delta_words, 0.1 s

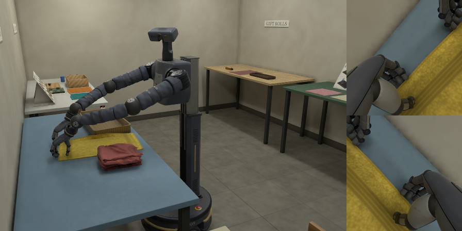R -693 705 1745, 1 100 -4, -82 -2 -57, 36, tips 15 21 125, 21 72 126, 4 72 125, -13 73 122, -27 75 109. L -635 706 1574, -2 100 3, 100 2 5, 36, tips 15 -21 124, 21 -72 126, 4 -72 125, -13 -73 122, -27 -75 109. Base. Camera 724, 0 30 96, 100 1 0

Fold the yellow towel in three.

R down 4 tipaway 0 open 1t500500500i500500500m500500500r500501500l500500500 L left 1 down 4 open 1t500500500i500500500m500500500r500500500l500500500 B500500500
